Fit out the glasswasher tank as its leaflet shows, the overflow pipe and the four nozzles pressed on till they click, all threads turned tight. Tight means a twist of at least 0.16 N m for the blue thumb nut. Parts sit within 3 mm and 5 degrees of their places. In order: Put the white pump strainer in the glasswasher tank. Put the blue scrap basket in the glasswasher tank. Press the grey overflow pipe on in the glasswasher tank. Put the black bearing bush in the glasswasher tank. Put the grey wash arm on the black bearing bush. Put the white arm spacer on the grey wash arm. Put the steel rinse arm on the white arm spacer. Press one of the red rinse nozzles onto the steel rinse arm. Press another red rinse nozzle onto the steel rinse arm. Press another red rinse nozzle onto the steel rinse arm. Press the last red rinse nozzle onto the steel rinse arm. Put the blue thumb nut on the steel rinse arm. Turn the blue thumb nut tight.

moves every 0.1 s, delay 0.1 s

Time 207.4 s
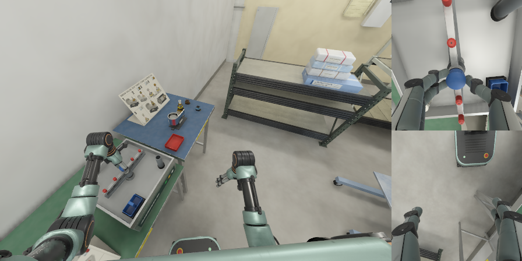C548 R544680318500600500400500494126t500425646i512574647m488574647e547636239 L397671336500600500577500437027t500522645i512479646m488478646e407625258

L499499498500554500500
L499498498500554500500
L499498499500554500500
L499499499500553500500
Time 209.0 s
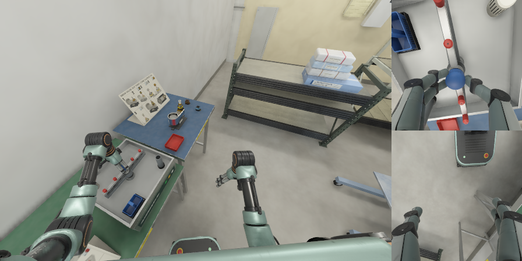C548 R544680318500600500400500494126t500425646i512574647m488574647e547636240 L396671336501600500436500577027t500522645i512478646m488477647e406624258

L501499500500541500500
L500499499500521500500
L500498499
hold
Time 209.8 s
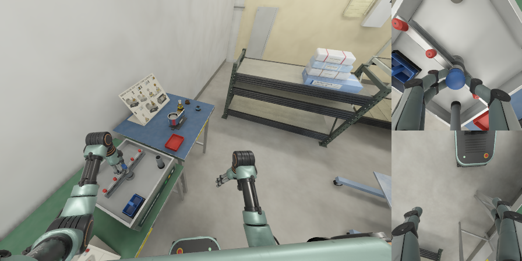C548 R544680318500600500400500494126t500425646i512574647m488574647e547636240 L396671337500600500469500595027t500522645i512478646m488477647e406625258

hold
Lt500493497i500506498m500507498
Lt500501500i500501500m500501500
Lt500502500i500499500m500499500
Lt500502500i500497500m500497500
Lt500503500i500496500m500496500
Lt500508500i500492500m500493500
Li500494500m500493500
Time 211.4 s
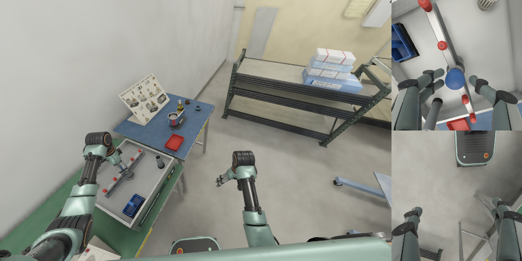C548 R544680318500600500400500494126t500425646i512574647m488574647e547636240 L396671336501600500425500567046t500532645i512469647m488469647e406624258

L501499498500446500500
L501499498500446500500
L501499498500445500500
L501499498500446500500
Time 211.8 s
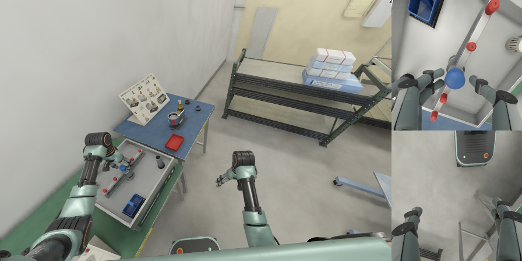C548 R544680318500600500400500494126t500425646i512574647m488574647e547636240 L396671336500600500402500481046t500532645i512469647m488469647e406625257

L501499498500447500500
L502498499500447500500
L502498499500446500500
L502499499500446500500
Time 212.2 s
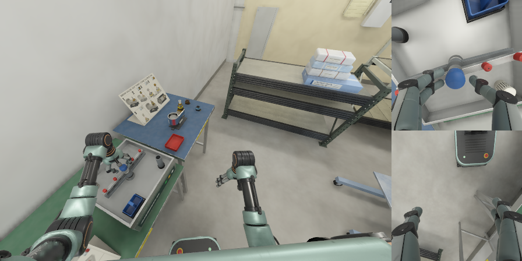C548 R544680318500600500400500494126t500425646i512574647m488574647e547636240 L396671336500600500445500416046t500532645i512469647m488469647e406625257

L501499499500447500500
L501499499500447500500
L501499499500447500500
L502499499500447500500
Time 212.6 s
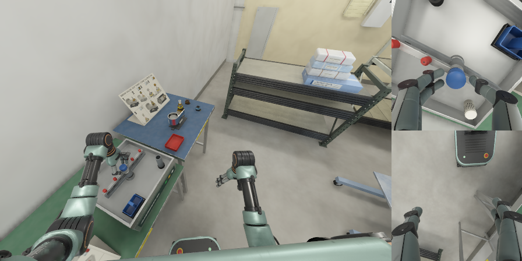C548 R544680318500600500400500494126t500425646i512574647m488574647e547636240 L397671336500600500522500402046t500532645i512469647m488469647e406625258

L502498500500446500500
L501498500500446500500
L501499500500446500500
L501499499500446500500
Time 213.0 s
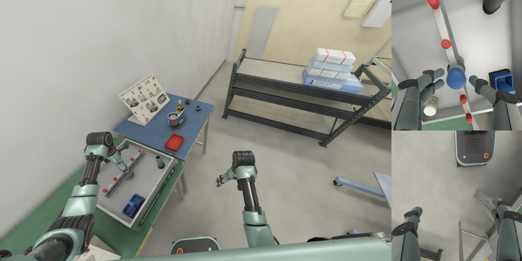C548 R544680318500600500400500494126t500425646i512574647m488574647e547636240 L397671336500600499586500448046t500532645i512469647m488469647e407625258

L501499500500446500500
L500499499500458500500
L501499499500478500500
hold
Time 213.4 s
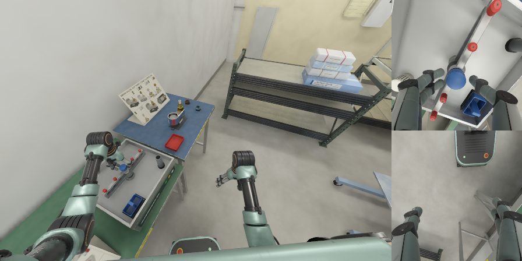C548 R544680318500600500400500494126t500425646i512574647m488574647e547636240 L397671336500600499600500503046t500532645i512469647m488469647e407625258

hold
hold
L500499499t500492500i500509500m500509500
Lt500488500i500512500m500513500
Lt500488500i500512500m500513500
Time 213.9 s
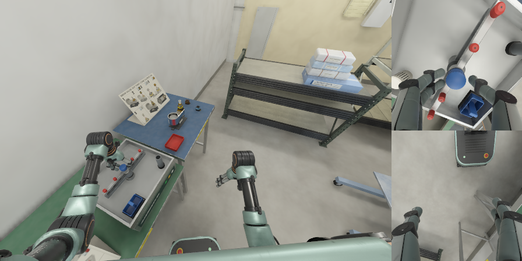C548 R544680318500600500400500494126t500425646i512574647m488574647e547636240 L397671336500600499600500505039t500529645i512472647m488472647e407625258

Lt500499500i500502500m500502500
Lt500495498i500504498m500504498
Lt500488495i500508496m500509496
Lt500484494i500512496m500512495
Lm500511496
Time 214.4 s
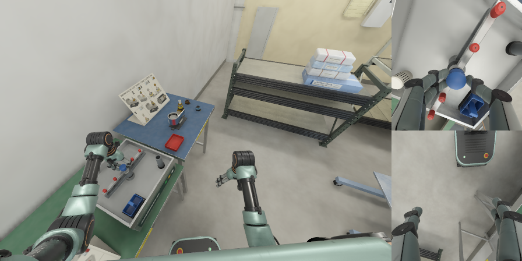C548 R544680318500600500400500494126t500425646i512574647m488574647e547636240 L397671336500600499600500505027t500523645i512479646m488479646e407625258

L501498499501512500500t500484495i500511497m500512497
L501498499501534500500
L501498498500548500500
L500498498500553501500m500512496
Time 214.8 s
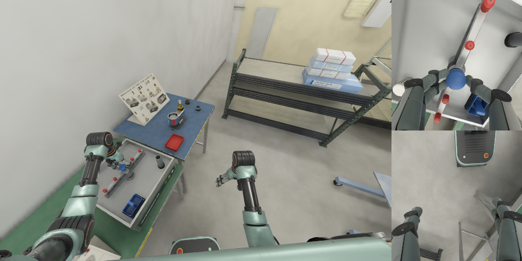C548 R544680318500600500400500494126t500425646i512574647m488574647e547636240 L397671336500600500598500481027t500522645i512479646m488479647e407625258

L500499498500554500500
L500498498500555500500
L500498498500553500500
L499499498500554500500
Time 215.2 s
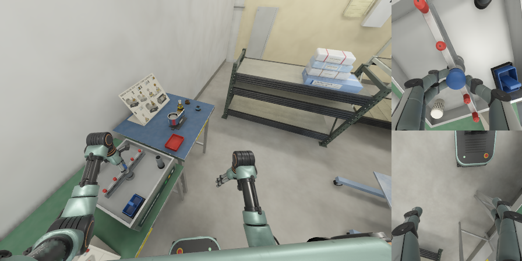C548 R544680318500600500400500494126t500425646i512574647m488574647e547636239 L397671336500600500555500417027t500522645i512479646m488479647e406625258

L499498498500554500500
L499498499500554500500
L499499499500553500500
L499498499501554500500
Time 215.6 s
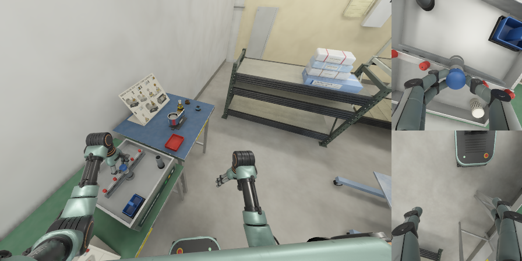C548 R544680318500600500400500494126t500425646i512574647m488574647e547636239 L397671336500600500469500405027t500522645i512479646m488479647e406625257

L499498499500555500500
L499499500500553500500
L499499500500554500500
L499498500500553500500
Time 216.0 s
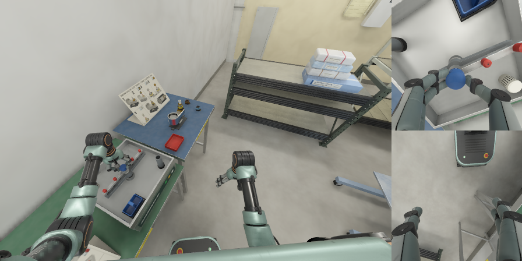C548 R544680318500600500400500494126t500425646i512574647m488574647e547636240 L396671336500600500414500449026t500522645i512478646m488478647e406625257

L499498500500555500500
L500499500501555500500
L500499500501553500500
L500498500500554501500
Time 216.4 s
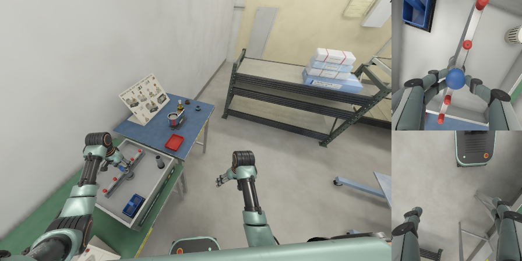C548 R544680318500600500400500494126t500425646i512574647m488574647e547636240 L396671336501600500407501536026t500522645i512478647m488478647e405625258

L500498500500554501500
L501499500500554500500
L500499500501542500500
L500498499501521500500
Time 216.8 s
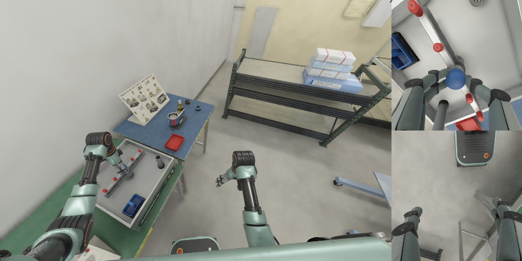C548 R544680318500600500400500494126t500425646i512574647m488574647e547636240 L396672336500600500452501588026t500522645i512478647m488478647e406624258

hold
hold
Lt500489496i500510497m500510497
Lt500496499i500503499m500504499
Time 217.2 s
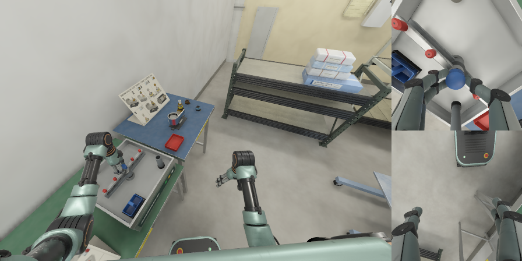C548 R544680318500600500400500494126t500425646i512574647m488574647e547636240 L396671337501600500469500595029t500523645i512477647m488476647e406625258

Lt500501500i500499500m500499500
Lt500502500i500498500m500498500
Lt500503500i500497500m500497500
Lt500504500i500496500m500496500
Lt500508500i500493500m500493500
hold
Lm500496500
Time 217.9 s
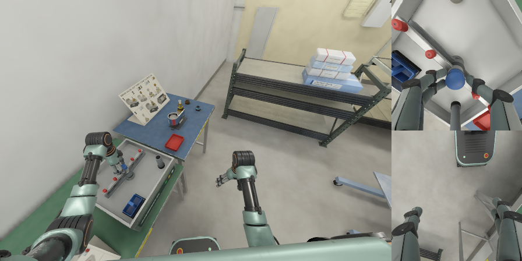C548 R544680318500600500400500494126t500425646i512574647m488574647e547636240 L396671337500600500469500595040t500529645i512472647m488471647e406624258

hold
L501499499500496500500
L501499499500478500500
L500499499500458500500
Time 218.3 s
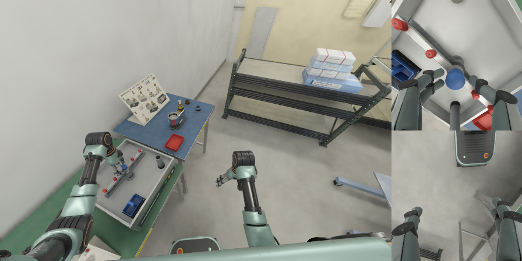C548 R544680318500600500400500494126t500425646i512574647m488574647e547636240 L396671337500600500467500594046t500532645i512469647m488469647e406624258

L500499498500449500500
L500499498500446500500
L500499498500446500500
L501499498500446500500
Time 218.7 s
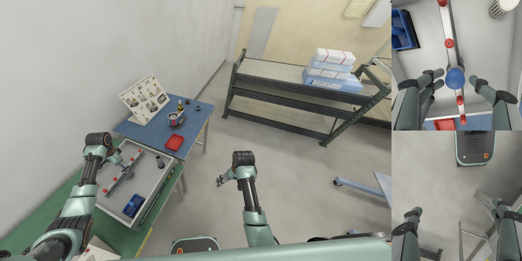C548 R544680318500600500400500494126t500425646i512574647m488574647e547636240 L396671336500600501414500550046t500532645i512469647m488469647e406625258

L501499498500446500500
L501499498500447500500
L501499498500446500500
L501499498500447500500
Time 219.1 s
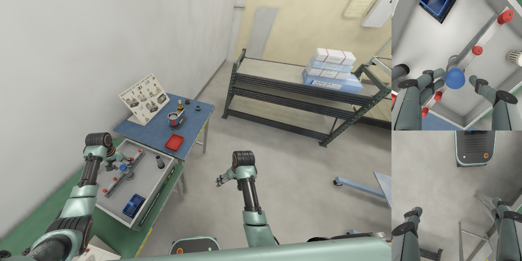C548 R544680318500600500400500494126t500425646i512574647m488574647e547636240 L396671336500600500407500463046t500532645i512469647m488469647e406625257

L502498498500446500500
L502498499500447500500
L502499499500446500500
L501499499500446500500
